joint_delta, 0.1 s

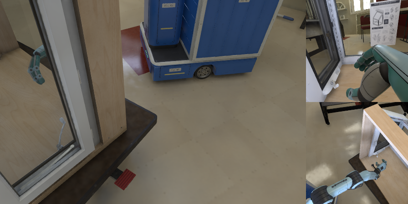R joints -41 51 45 54 -33 -39 64, 834 667 453, -13 70 -70, 87 42 25, 61, tips 18 17 148, 25 94 149, 5 96 149, -15 95 145, -32 96 130. Camera 613 1445 1065, -16 -69 -71, -98 19 4

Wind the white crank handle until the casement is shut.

R502497499505490500507503t500498500i500501500m500501500r500502500l500504500
